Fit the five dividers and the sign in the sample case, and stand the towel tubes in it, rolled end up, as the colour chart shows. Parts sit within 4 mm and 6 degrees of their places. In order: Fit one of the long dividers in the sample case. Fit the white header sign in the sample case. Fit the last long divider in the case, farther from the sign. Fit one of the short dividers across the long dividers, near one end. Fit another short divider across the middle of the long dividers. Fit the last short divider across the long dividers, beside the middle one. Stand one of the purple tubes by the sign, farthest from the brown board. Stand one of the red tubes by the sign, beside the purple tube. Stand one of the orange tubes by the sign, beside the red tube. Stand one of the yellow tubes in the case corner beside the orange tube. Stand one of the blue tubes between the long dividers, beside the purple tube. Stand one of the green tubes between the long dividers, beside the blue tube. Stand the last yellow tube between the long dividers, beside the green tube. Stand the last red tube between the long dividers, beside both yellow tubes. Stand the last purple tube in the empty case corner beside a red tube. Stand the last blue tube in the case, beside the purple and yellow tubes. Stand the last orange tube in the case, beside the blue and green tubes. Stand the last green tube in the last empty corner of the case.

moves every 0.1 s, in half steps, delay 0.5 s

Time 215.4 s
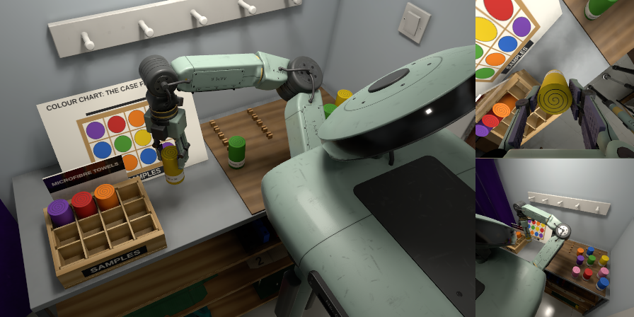C547 R459680421501600499596499471050e540642453

hold
hold
hold
hold
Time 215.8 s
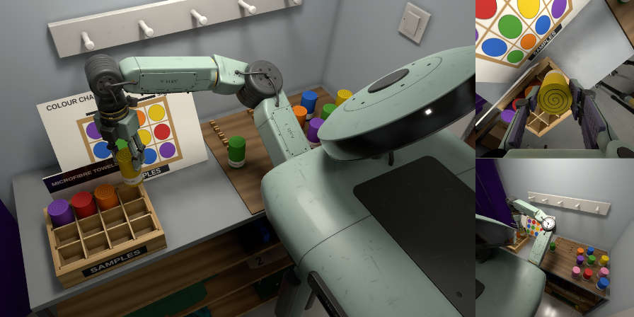C547 R434678416501600500596499471050e516641445

hold
hold
R500514500
R501530499
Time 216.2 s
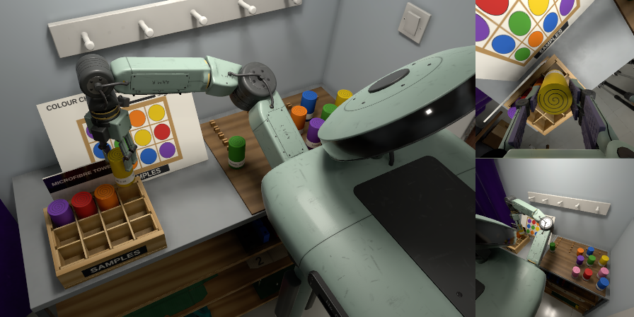C547 R431677416500600500596500471050e514641443

R500548500
R500560500
R500554500
R500542500
R500542500
R500550500
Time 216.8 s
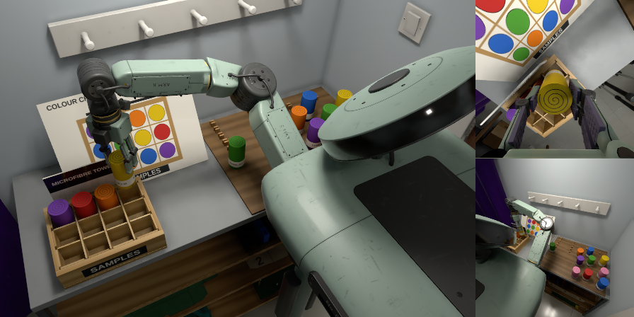C547 R431681416500600500596500471050e514642444

R500554500499500499500
R500550500
R500534500
R501520499
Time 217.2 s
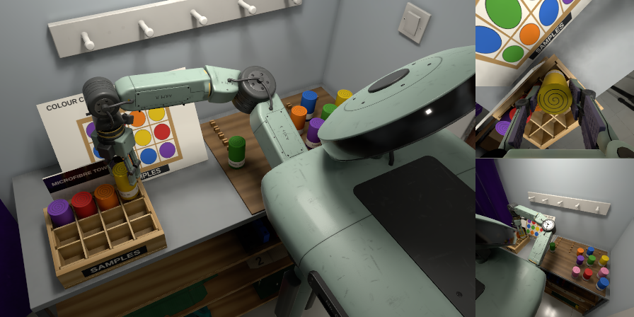C547 R431692416500600500596500471050e514646447

hold
hold
hold
R499502501500500500514
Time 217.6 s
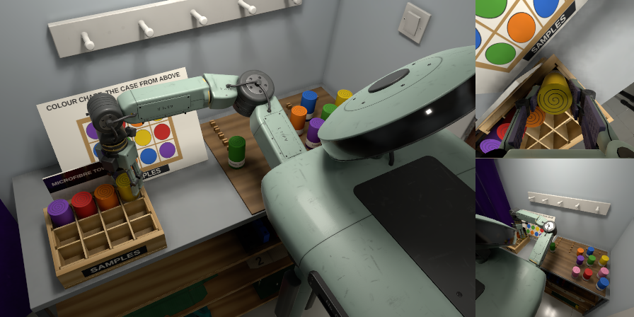C547 R431703416501600500596499471050e514651449

hold
hold
hold
hold
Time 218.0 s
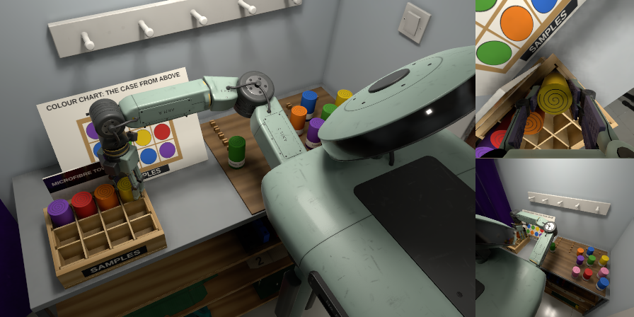C547 R431706416500600500596500471050e514652450

hold
R500494500
R500482500
R500468500
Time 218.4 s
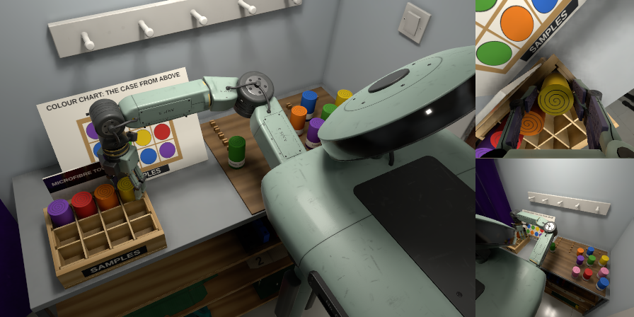C547 R431706416500600500596500471064e514652450

R501456499e500488494
R508452500500498500500
R519458507500494500500
R535464512500492500500
R552470512499490499500
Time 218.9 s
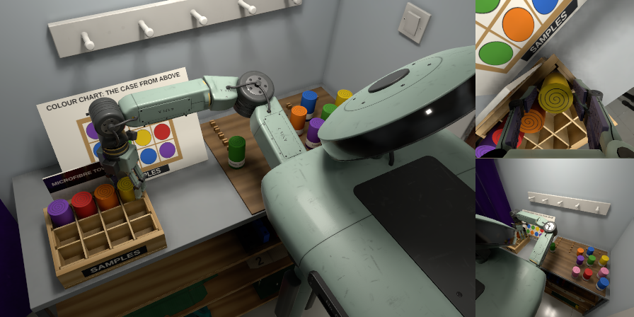C547 R431704416500600500596500471064e514651450

R564478517499488499500
R575484521499486499500
R585486525499484499500
R595490530497484497500e585514525
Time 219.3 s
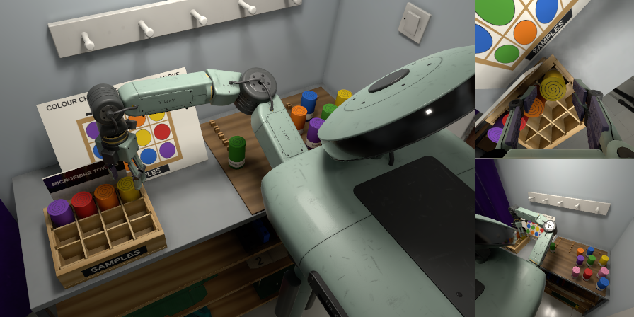C547 R433695417500600500596500473064e516648449

R602494532497484497500e591524526
R607496532499482496500
R610498535499482496500
R614500537497482497500
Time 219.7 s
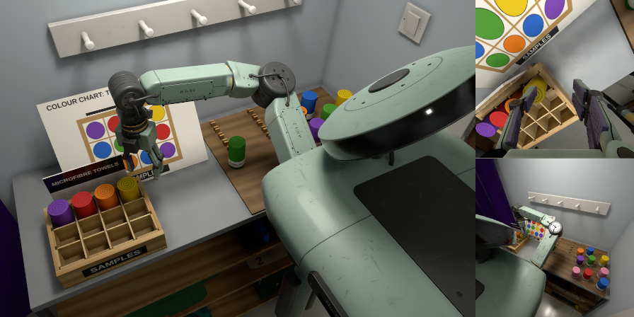C547 R446689420500600499598500481064e529646453

R617500537497480497500e624516491
R617500537497480497500e629500472
R621502539497480497500e631502460
R623504540497480497500e630502447
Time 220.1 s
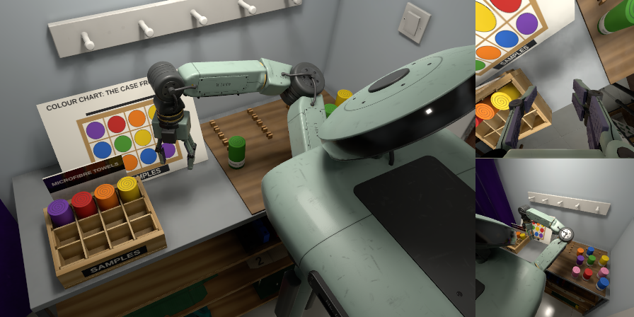C547 R468687427501600498600499494064e549650458

R624504542497480497500e628496430
R621504539497482497500e619496420
R621504539497482497500e608500413
R623504540499480499500e595498406
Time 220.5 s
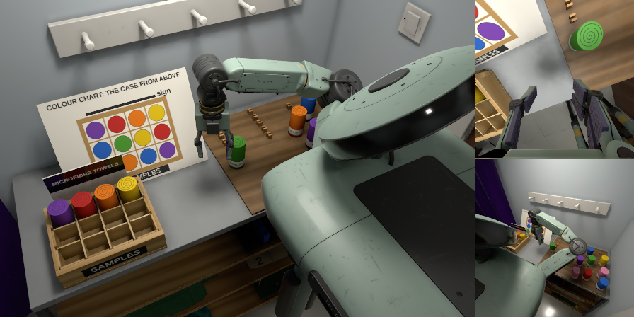C547 R493687435502600497600498508064e576653456

R625504540499480499500e587498400
R621504539499480499500e570494402
R621506541497480497500e556486401
R620506540497482497500e541486409
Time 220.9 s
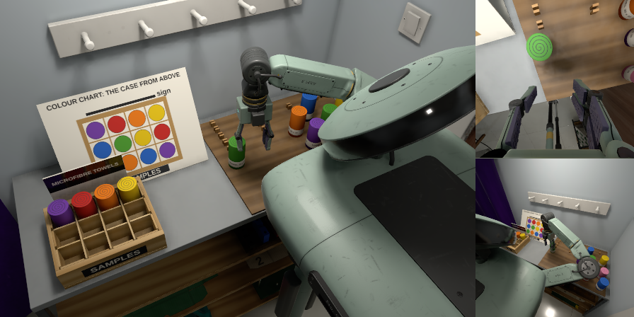C547 R520688444503600496597498523064e604654441

R620506540499482499500e534496421
R620504540499482499500e526500436
R616506538499482499500e518498446
R613506538500482497500e512494454
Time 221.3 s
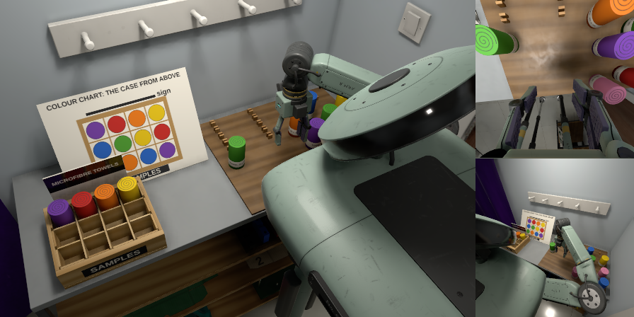C547 R547689452504600495593498537064e623654420

R609504537500482497500e505488463
R606504536499484499500e507502478
R597506533499484499500e509516492
R593506532499486499500e502500493
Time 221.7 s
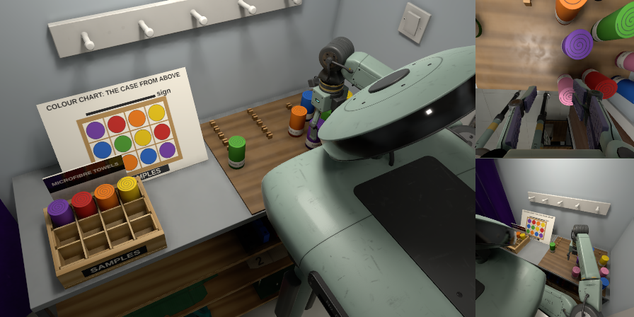C547 R573690460505600494587499550064e631653403

R586504530500486497500e495484491
R576502528500488497500e497492497
R564504523499490499500
R550504519499492499500
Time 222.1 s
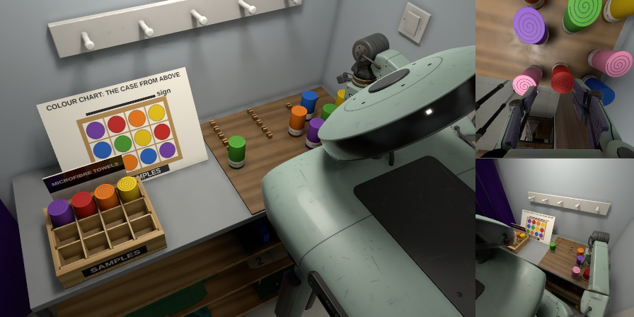C547 R596691468506600493579500561064e633653395

R532502512501494499500
hold
hold
hold
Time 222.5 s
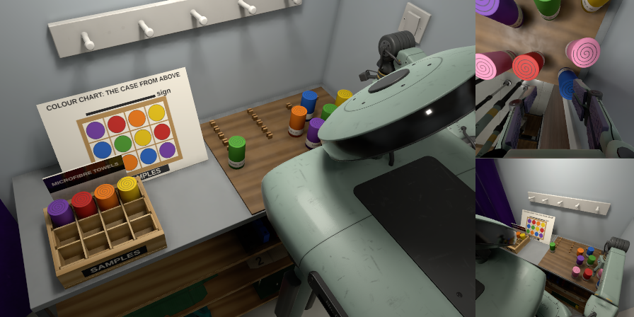C547 R615692474507600493572500569064e634653394

hold
R501500501
hold
hold
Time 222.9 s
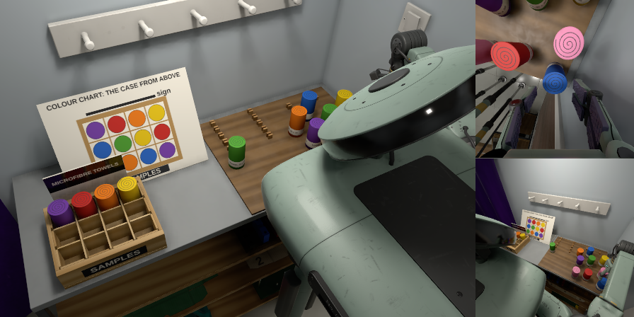C547 R623692477507599493569500572064e634654395

hold
R500516500
R500534500
R501544501
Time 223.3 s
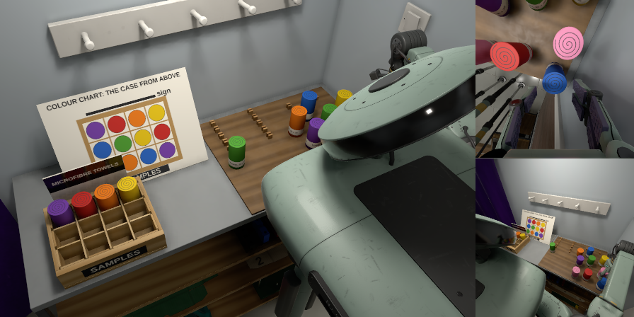C547 R623692477507599493569500572064e634654395

R501544501
R500538500
R500534500
R500520500
hold
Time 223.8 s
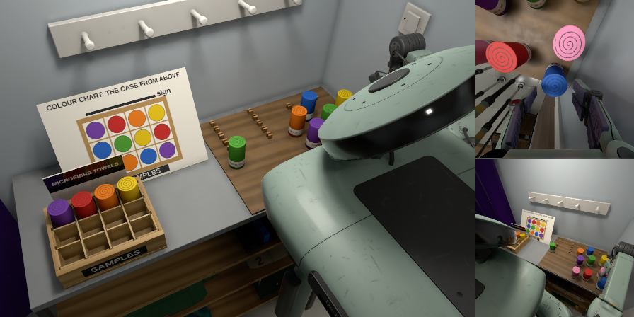C547 R623696477507599493569500572064e635656395

hold
R500498500500500500480
hold
hold
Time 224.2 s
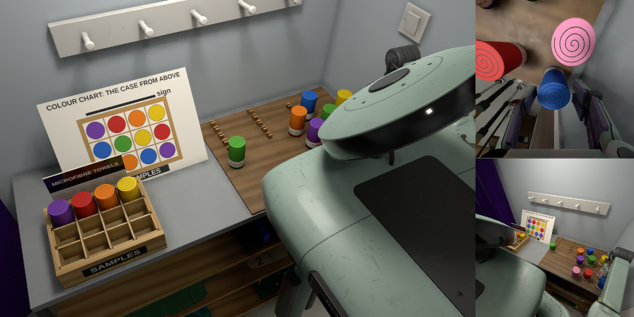C547 R623705477507599493569500572064e636660394

hold
hold
hold
R499498501500500500492
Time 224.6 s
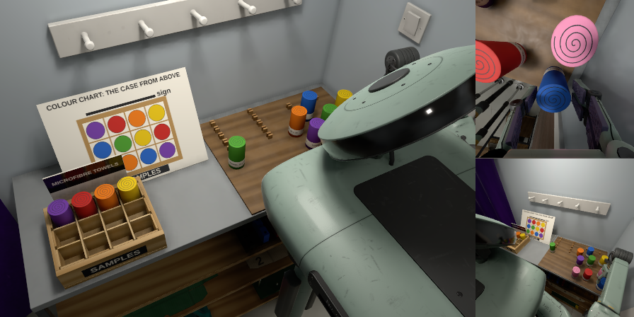C547 R623705477507599493569500572059e636660394

R499488501
R500472500
R501452499
R499436499
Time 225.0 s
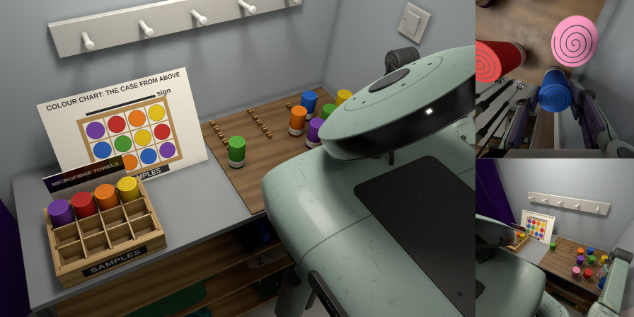C547 R623705477507599493569500572050e636660394

R491426490501502499500
R481418479504506499500e491470487
R466420469507508502500e499490484
R450424462508508503500e502498487
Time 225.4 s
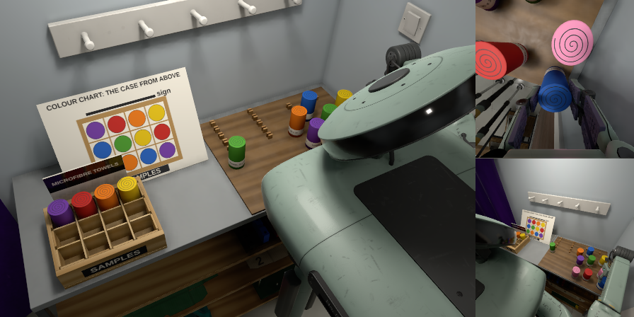C547 R623701477507599493569500572050e636658394

R429440454508508503500e501496483
R411454449507510505500e501496486
R391468445504510504500e500498497
R380480444503510506500e498496507
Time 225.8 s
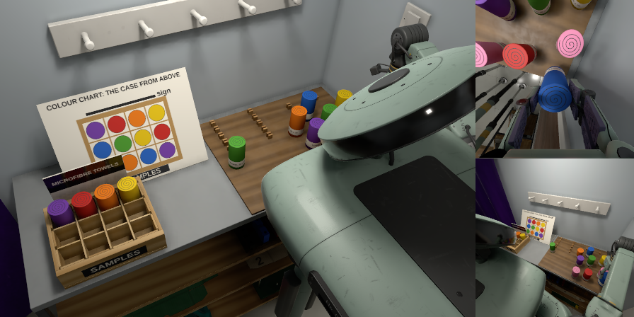C547 R620685474508600496571498570050e633652393

R375490446501510507500e495494515
R377494447498510507500e491496532
R375498448495510507500e485490543
R374502450497510506500e480492558
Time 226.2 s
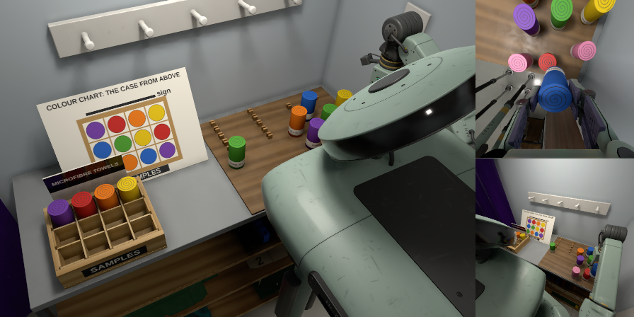C547 R603672464506600502576495565050e634651389

R374504450497512506500e473498578
R374504450496512504500e464496592
R374504450496510504500e448498609
R374506450494510503500e432492613
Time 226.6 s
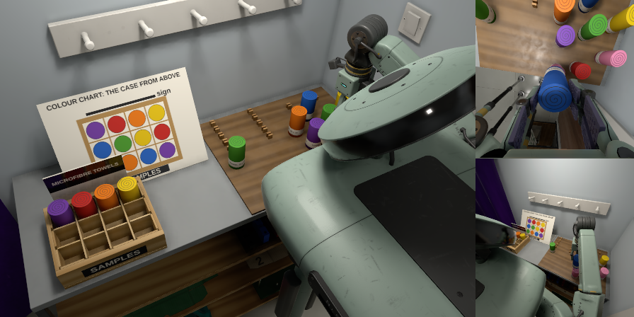C547 R576670452503600503581496559050e633650392

R375506451494510503500e417482605
R372506451494510503500e406468587
R374506450494512500500e399456567
R371504450496512501500e379472577
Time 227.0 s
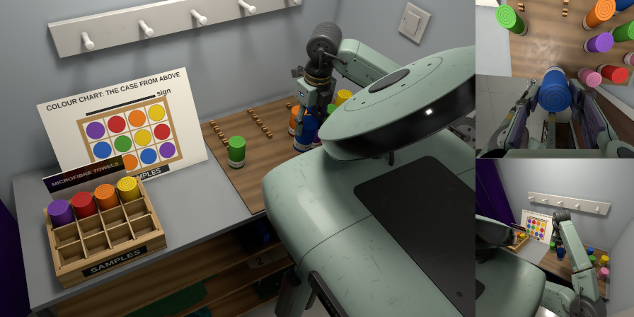C547 R549670441501600501586499552050e626647408

R371504450496510501500e361496591
R369506451496510501500e349504580
R369506451496512501500e341512566
R369506448496512501500e339516549
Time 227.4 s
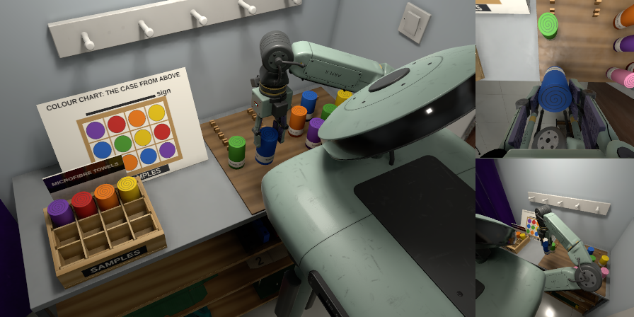C547 R522671430501600497589500545050e609642430

R371506450497512500500e344508525
R371506450499512501500e347512509
R372506451499510501500e360508492
R372506451499510501500e361516480
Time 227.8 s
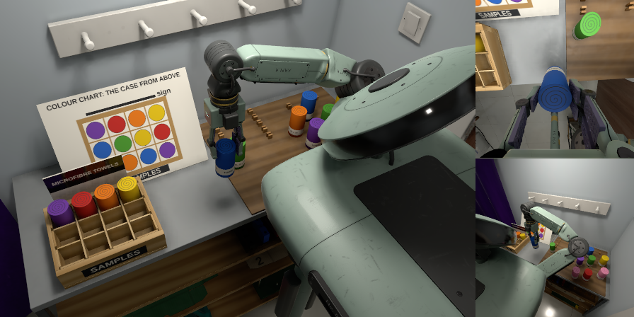C547 R494672419502600495593500538050e580638446

R372506451499510501500e368514468
R371508450499510501500e379504453
R371508450499510501500
R371506450500510503500
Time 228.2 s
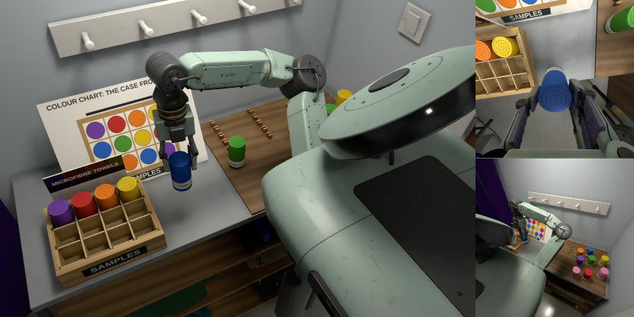C547 R466673408502600492595500530050e545640453

R374506453500510503500
R375508454500510503500
R385510459500508503500
R403510464500506503500
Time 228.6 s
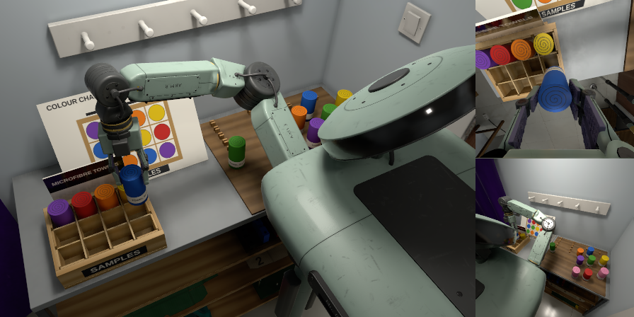C547 R439674398503600491597499523050e516642445

R426508475501506504500
R447508483
R475506493
R490502498501502501500
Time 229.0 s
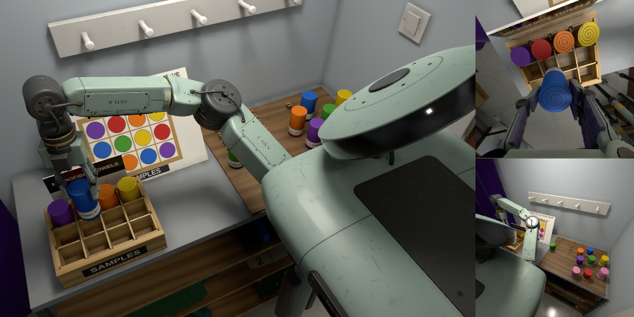C547 R412675388503599490599498516050e492643428

hold
R500500500
hold
hold
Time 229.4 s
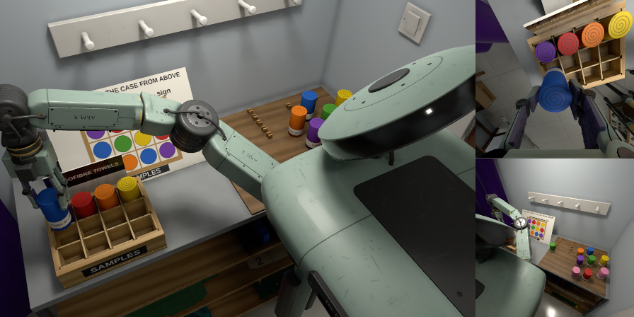C547 R398677383502599489599500513050e480646412

hold
R500514500501500499500
R501530499503500500500
R501548499503500500500
R501560499503500500500
